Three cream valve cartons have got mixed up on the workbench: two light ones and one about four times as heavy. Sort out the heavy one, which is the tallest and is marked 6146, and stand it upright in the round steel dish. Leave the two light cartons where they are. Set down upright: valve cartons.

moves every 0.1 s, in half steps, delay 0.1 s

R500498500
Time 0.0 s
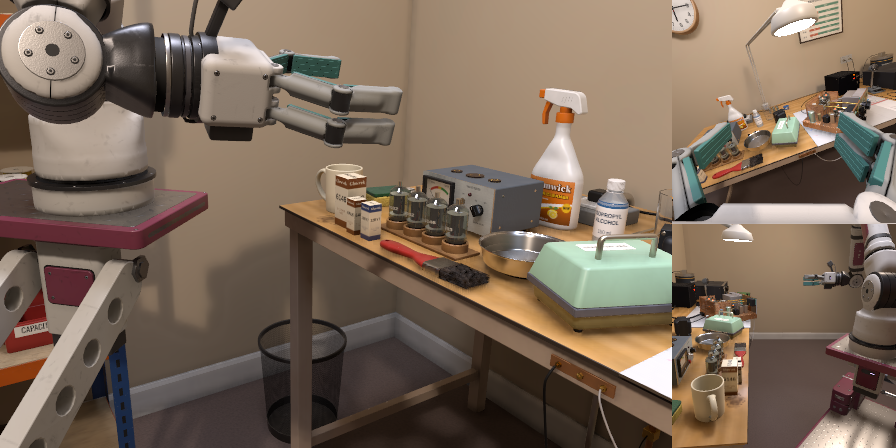C517 R505507382593507536533526409120e445424399

R510500512497498503500
R528506531495498507500
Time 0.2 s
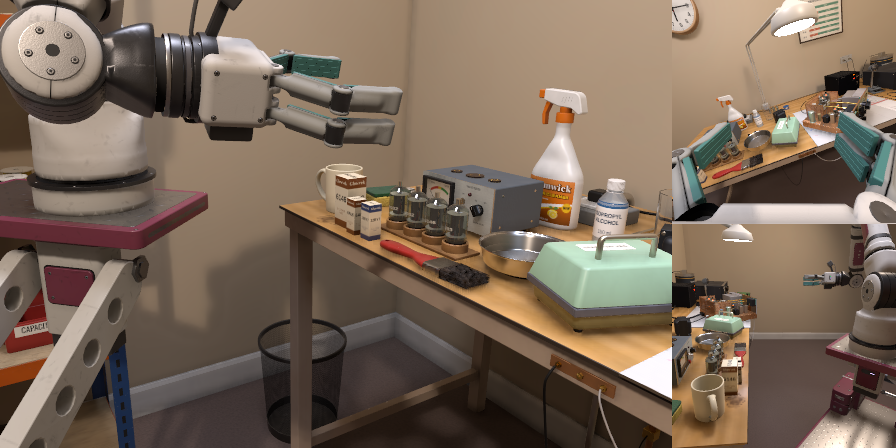C517 R505507382593507536533526409120e445424399

R546510553492496512500
R558514571489494514500
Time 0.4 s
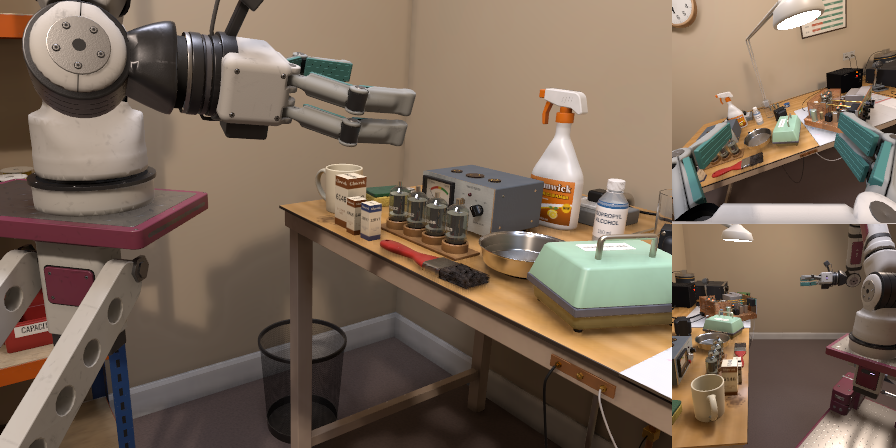C517 R509508387592511537534525409120e447423401

R560516583487494516500
R555516587485494517500
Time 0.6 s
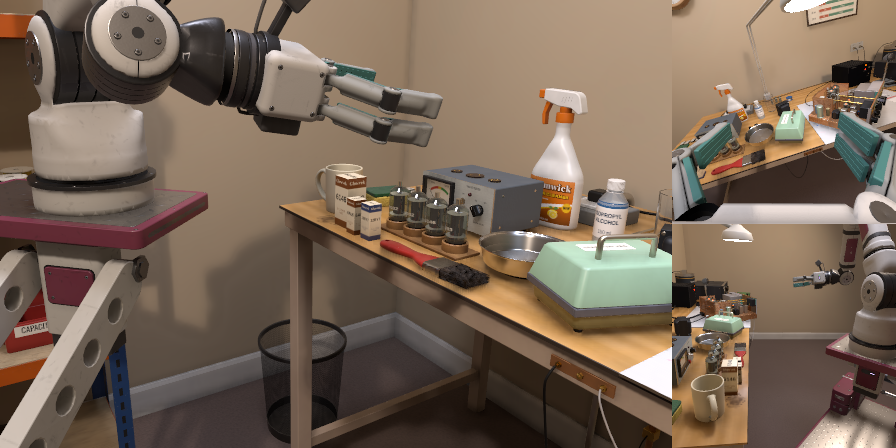C517 R516510395590518539535522409120e449420407

R550516591485494517500
R543516591485494517500
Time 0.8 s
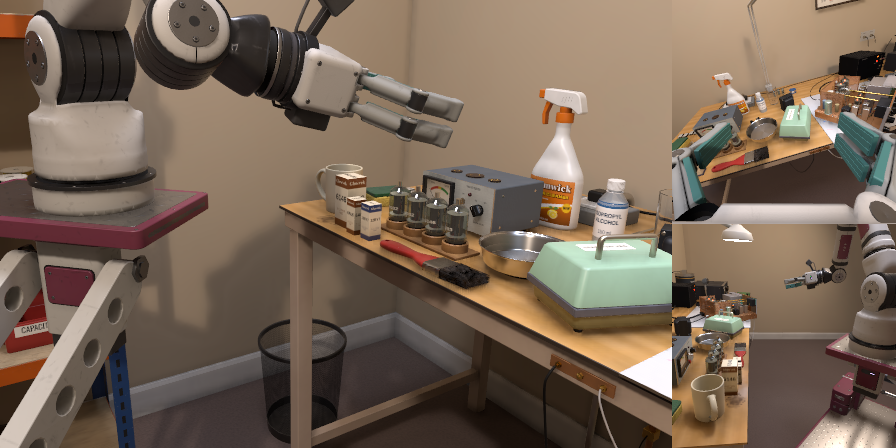C517 R522512405588526540536520409120e450418414

R538516598487494519500
R533514597487494519492
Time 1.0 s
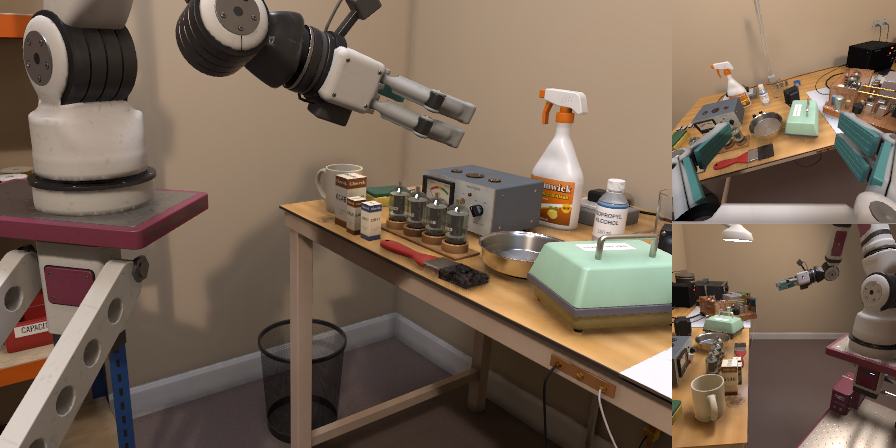C517 R527514415585534541537517409120e451415421

R525516601485494517500
R519516603487494516483e486484550
